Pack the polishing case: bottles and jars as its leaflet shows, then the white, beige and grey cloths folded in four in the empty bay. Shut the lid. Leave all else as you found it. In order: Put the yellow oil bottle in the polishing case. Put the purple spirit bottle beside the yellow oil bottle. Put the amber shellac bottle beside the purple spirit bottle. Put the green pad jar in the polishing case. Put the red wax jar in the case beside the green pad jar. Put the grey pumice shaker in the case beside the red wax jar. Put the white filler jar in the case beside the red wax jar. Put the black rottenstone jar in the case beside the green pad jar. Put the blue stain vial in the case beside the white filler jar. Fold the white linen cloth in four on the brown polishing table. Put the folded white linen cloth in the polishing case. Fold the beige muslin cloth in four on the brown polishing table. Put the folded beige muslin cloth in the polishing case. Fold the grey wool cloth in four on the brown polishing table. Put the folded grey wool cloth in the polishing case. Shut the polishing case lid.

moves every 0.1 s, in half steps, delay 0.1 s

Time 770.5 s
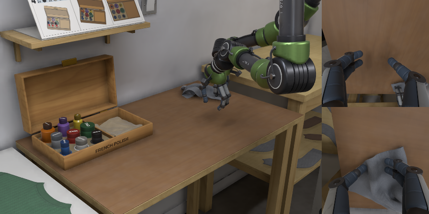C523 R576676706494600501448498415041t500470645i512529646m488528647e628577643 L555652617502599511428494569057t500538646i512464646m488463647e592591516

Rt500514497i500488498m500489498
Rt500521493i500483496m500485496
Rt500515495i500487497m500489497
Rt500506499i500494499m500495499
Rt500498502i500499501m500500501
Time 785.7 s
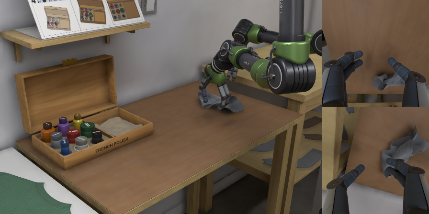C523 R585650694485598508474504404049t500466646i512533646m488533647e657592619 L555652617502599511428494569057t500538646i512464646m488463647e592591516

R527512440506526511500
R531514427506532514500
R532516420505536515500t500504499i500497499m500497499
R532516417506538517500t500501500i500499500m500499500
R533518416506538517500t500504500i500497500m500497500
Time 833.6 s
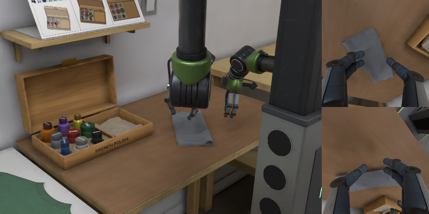C523 R569658610488599499501499400036t500473646i512526646m488526646e627586526 L524653594506599514409500542050t500534646i512467647m488468647e523593494

R504500501
R503498500
L501500499
hold
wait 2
R490504485 L491494486501502499500
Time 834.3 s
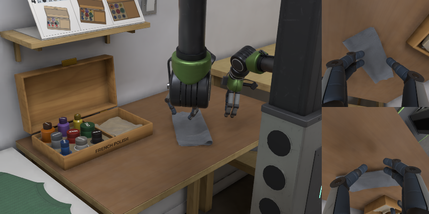C523 R569658610488599499501499400036t500473646i512526646m488526646e626586525 L525653594506599514409500542050t500534646i512467647m488468647e523592494

R478508468500498500500t500501500 L481490471504504496500t500501500i500499500m500499500
R464514451501496499500t500504499i500498500m500498500 L468486455508506494500
R456518439501494499500t500502500 L461482446510508493500m500498500
R450520433501494499500t500504499i500497500m500497500 L458478440510510493500t500501500i500499500
R450522430500494500500t500500501i500499500m500499500 L458478437511510491500t500501500
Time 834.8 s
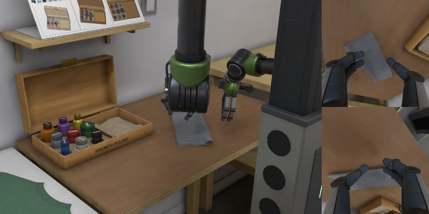C523 R564660604489599499503500400032t500475645i512525646m488525646e631586528 L520651588510598517411501545051t500535646i512467647m488467647e521593485

R448522430500494500500t500503500i500498500m500498500 L456478436511510491500i500499500
R449524432500494500500t500499500i500500501m500500501 L455478437511510491500t500502500i500498500m500499500
R452532437 L458478440511510491500
R459540447500496500500t500499500 L463480443514510491500t500502500i500498500m500498500
R469548462 L471482450517510491500
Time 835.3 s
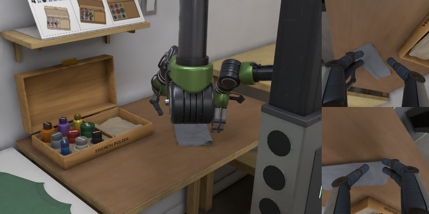C523 R554666590489599500507500400030t500476645i512523647m488523647e637586541 L511647576517596523414503552054t500536645i512465647m488465646e522592468

R480548475i500499499m500499499 L476484458517508491500i500498500m500498500
R488542486 L484488468515506493500t500501500
R493532493 L487490476511506494500
R496520499t500504499i500496499m500496499
R499510501t500503500i500497500m500497500 L497496494504502498500
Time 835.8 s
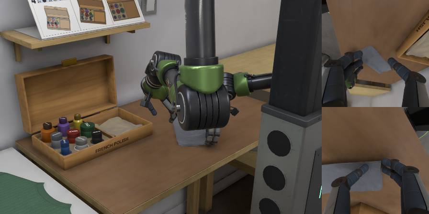C523 R549675585489599500508500400029t500476645i512522646m488522646e634588546 L506644568525591532418502557057t500538645i512463647m488464646e527589456

R499502504t500505499i500497500m500497500
R500502506t500515495i500488497m500489497
R502502507t500525488i500479493m500480493
R502500507t500525487i500478491m500479491
R500498506t500517491i500484493m500484493
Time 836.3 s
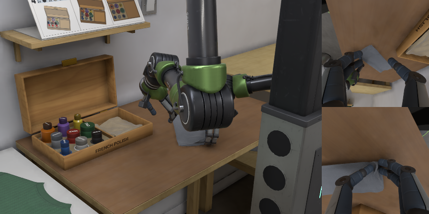C523 R548676586489599499508500400002t500492640i512511643m488511643e633589546 L506643567526591534418502558057t500538645i512463647m488463646e528589455

R500498506t500511496i500489496m500490497
R500498506t500505499i500493498m500495499
R500498506t500501501i500497500m500499500
Rt500501501m500498500
Rt500500501i500497500m500499500
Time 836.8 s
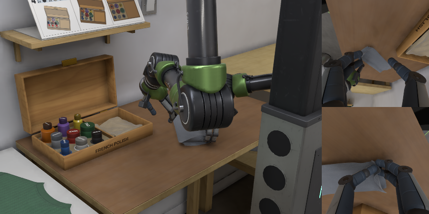C523 R548676587489599499508500400000t500495640i512509644m488507643e632589545 L506643567526591534418502558057t500538645i512463647m488463646e528589455

Rt500500501
Rt500501500i500496499m500498499
Rt500502500m500497500
Rt500503499i500495498m500496499
Rt500504499i500494498m500495499
Rt500505498m500495498
Ri500493498
Rt500506498m500494498
hold
Ri500493497
Ri500492497
hold
Rt500507497m500493497
hold
hold
hold
R500502500 L499502499
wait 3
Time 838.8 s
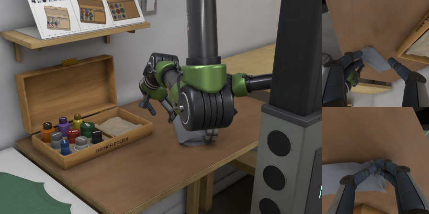C523 R548676587489599499508500400000t500495642i512508646m488507645e632589545 L506643567526591534418502558057t500538645i512463647m488463646e528589455

R499488501t500511495i500489495m500490496
R499472504t500514493i500486493m500488494 L501500499
R497456506t500513494i500487494m500488495
R497448509501500499500t500507497i500492496m500493497
R493446510504500498500
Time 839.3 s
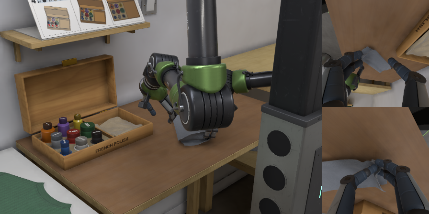C523 R548671588489599499508500400000t500496642i512508645m488506645e633588545 L506644567526591534418502558057t500538645i512463647m488463646e528589455

R490444513506500500500i500492497
R489446514507500501500
R488448516507500501500
R488454513507500501500
R489462512507500501500
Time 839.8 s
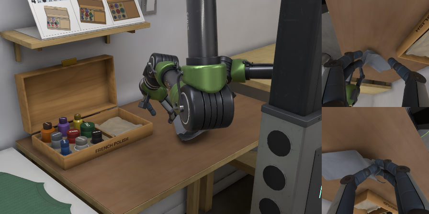C523 R546660591489599503508504400000t500495642i512508646m488506645e633588544 L506644567526591534418502558057t500538645i512463647m488463646e528589455

R494474506
R497486503503500500500
hold
hold
hold
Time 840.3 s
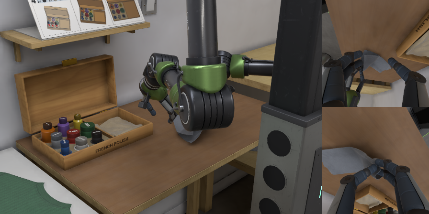C523 R545656593489599506508507401000t500495642i512508646m488506645e633588545 L506644567526591534418502558057t500538645i512463647m488463646e528589455

hold
hold
hold
hold
hold
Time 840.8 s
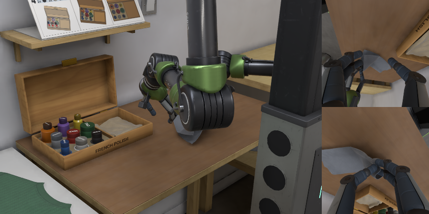C523 R545656593489599506508507401000t500495642i512508646m488506645e633588545 L506644567526591534418502558057t500538645i512463647m488463646e528589455

R499486507503494497500
R496470516503490494500
R494452527504484490500
R491442533505480489500
R489436534505478489500
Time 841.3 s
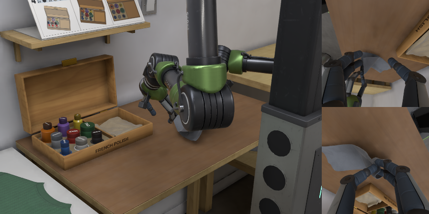C523 R544651596492599507514508401000t500495642i512508646m488506645e632589544 L506644567526591534418502558057t500538645i512463647m488463646e528589455

R487434531505476489500
R484432529507474487500
R481430526507474487500
R481432523507474487500
R479436519507476487500
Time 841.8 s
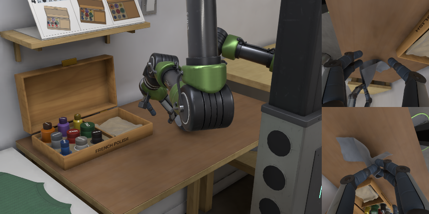C523 R541637602499599510532510406000t500495642i512508646m488506645e626590545 L506644567526591534418502558057t500538645i512463647m488463646e528589455

R483448515505480489500
R485458510505484491500i500491496
R492474506
hold
hold
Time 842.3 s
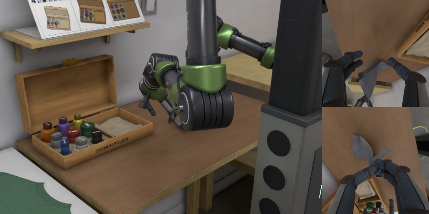C523 R538628605505599514544511411000t500495642i512508646m488506645e620592547 L506644567526591534418502558057t500538645i512463647m488463646e528589455

hold
hold
hold
hold
hold
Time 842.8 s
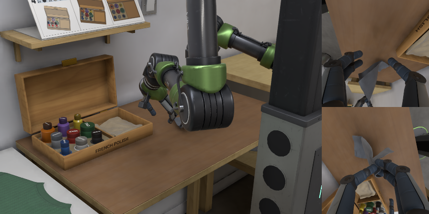C523 R538627605505599514545511411000t500495642i512508646m488506645e620592547 L506644567526591534418502558057t500538645i512463647m488463646e528589455

hold
hold
hold
R486500500501494496500 L493498499504498498500
R473502502504488493500 L483496498508494497500
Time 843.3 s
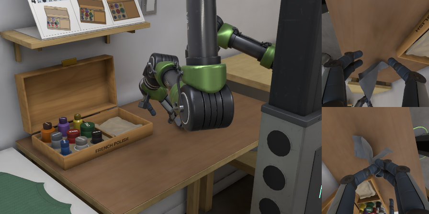C523 R538627605505599514545511411000t500495642i512508646m488506645e620592547 L506644567526591534418502558057t500538645i512463647m488463646e528589455

R456502502507482490500 L473496499514492497500
R449504504510478490500 L469496501518490495500
R444504504510476490500 L466496501518490495500
R444504504510474490500 L466494501521488495500
R444504504508474488500 L467494499520488497500
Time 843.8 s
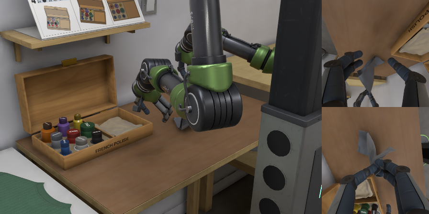C523 R528628606509597521557512419000t500495642i512508646m488506645e613593551 L500643568526586545415499553057t500538645i512463647m488463646e532588454

R445506503510476487500 L467494499520488497500
R444506504511476488500 L467496499520490497500
R445504503510476490500 L466496501520490497500
R452504504508478491500 L470496499517490497500
R462502502507482493500 L476496499514492497500
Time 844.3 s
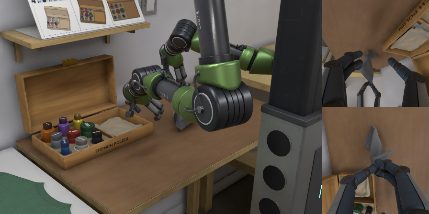C523 R516629608514595529572511431000t500495642i512508646m488506645e604593554 L493642568525578558411494545058t500538645i512463647m488463646e537587453

R476500502 L486496497
hold
hold
hold
hold
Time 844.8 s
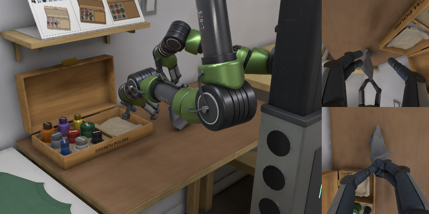C523 R512630608514593533576511436000t500495642i512508646m488506645e600593556 L490641568524574562410493543058t500538645i512463647m488463646e539587454

R501500499500500500500
hold
hold
L503498500
hold
